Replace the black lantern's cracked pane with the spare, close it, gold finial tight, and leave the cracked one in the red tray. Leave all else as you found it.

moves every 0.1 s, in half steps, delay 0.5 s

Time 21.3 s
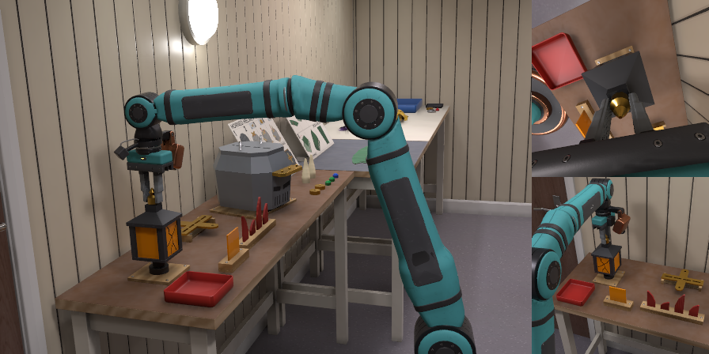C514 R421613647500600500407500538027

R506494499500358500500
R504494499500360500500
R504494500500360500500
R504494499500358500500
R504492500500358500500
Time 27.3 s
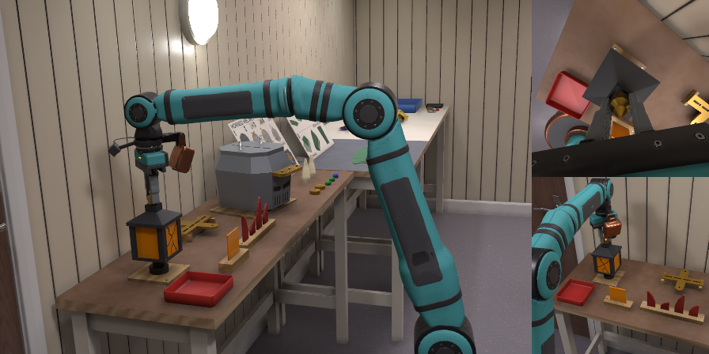C514 R421613647500600500456500590026

R504496498499364499500
R504496499500360500500
R504494498500358500500
R504494499500358498500
R504494498500358498500
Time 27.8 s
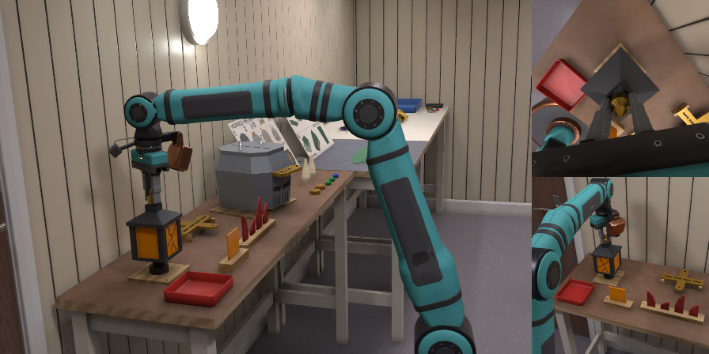C514 R421613647500600500432500573026

R504494499500358500500
R505494498500358500500
R506494499500358500500
R504494499499358499500
R504494500499358498500
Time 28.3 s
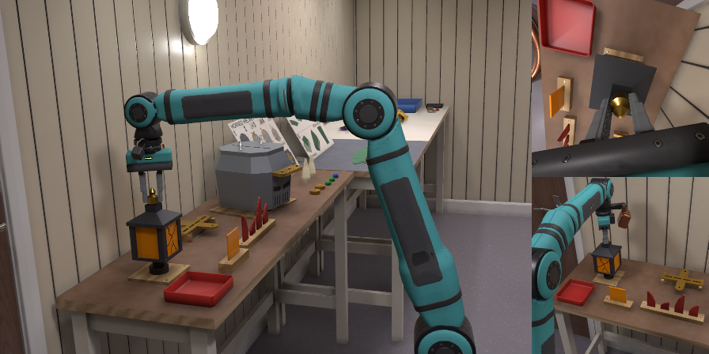C514 R421613647500600500402500481026

R506494498500360500500
R506492499500360500500
R504492498500358500500
R504492499500358500500
R504492500500358500500
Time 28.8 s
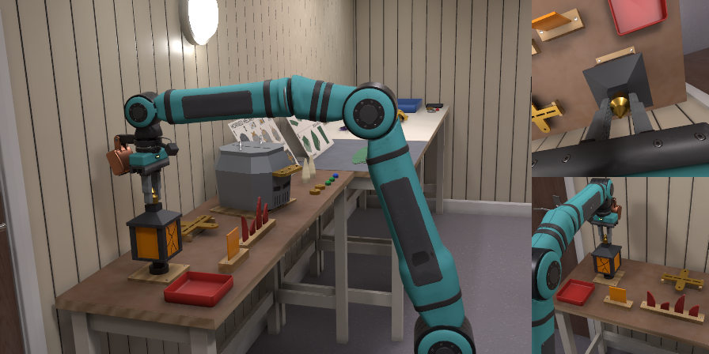C514 R421613647500600500468500405026

R506492500500358500500
R504492499500358500500
R504492500500360500500
R504492499500360500500
R504492500500360500500
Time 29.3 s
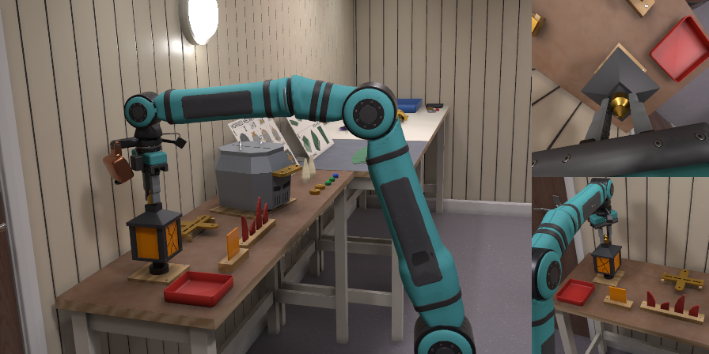C514 R421613647500600500566500425026

R504490501500366500500
R504490500500388500500
R504490501500418500500
R503490500500454500500
hold
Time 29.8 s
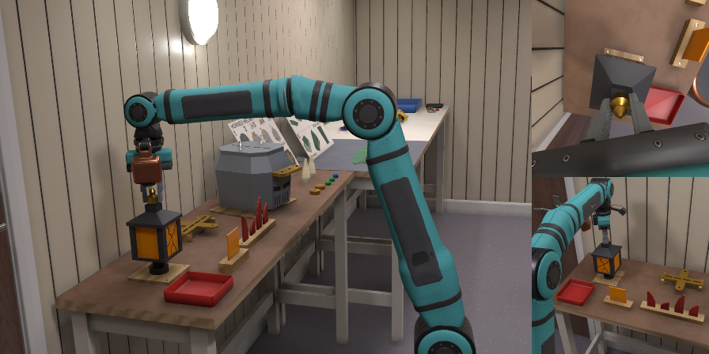C514 R421613647500600500598500519026

hold
hold
R504490499500500500513
hold
hold
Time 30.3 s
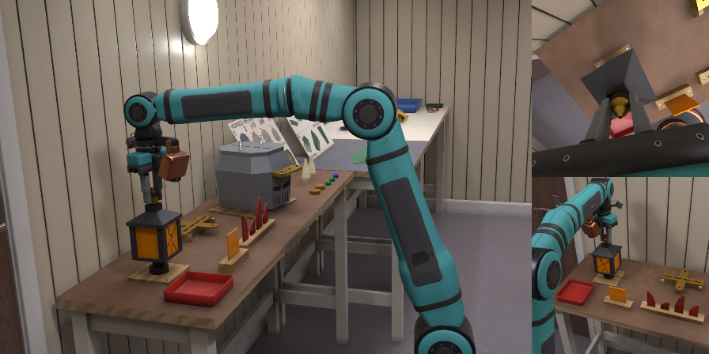C514 R421613647500600500557500582026

R501500502
hold
R501498502500516500500
R503498501501538502500
R503498501501574502500
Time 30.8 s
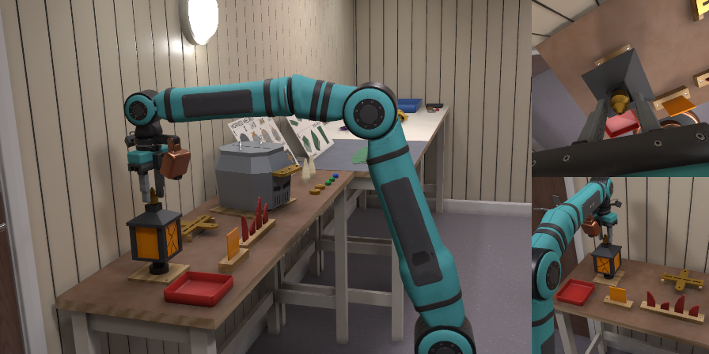C514 R421612647500600500556500583039

R503498500500606500500
R503498500499628501500
R502498501499638502500
R504498500499640502500
R504496501500640500500
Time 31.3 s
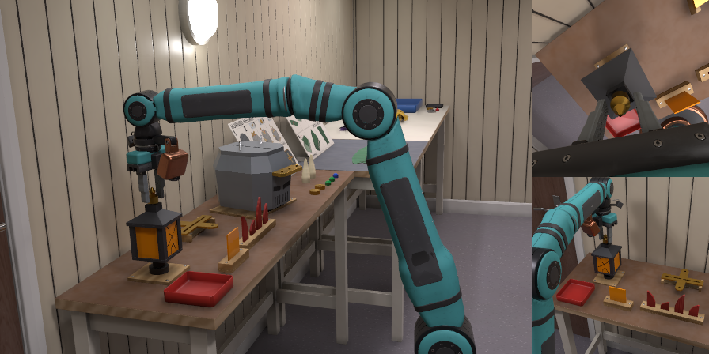C514 R421612647500600500566500575039

R504498500500640500500
R502498502500638500500
R503498501500638500500
R503498500500638500500
R503498500501640501500
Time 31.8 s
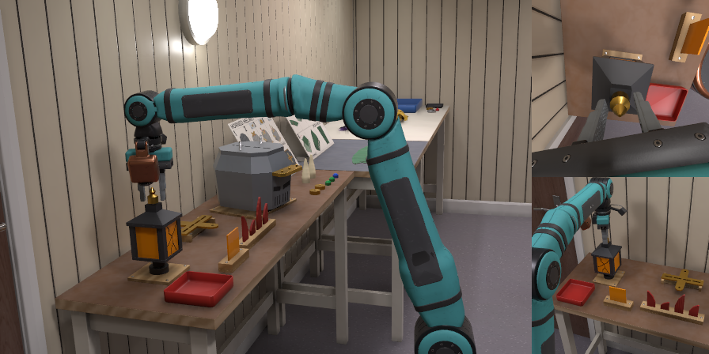C514 R421612647500600500599500489039

R503498499502640501500
R503496499502640501500
R502498500500640500500
R502498502500640502500
R503498501501638502500
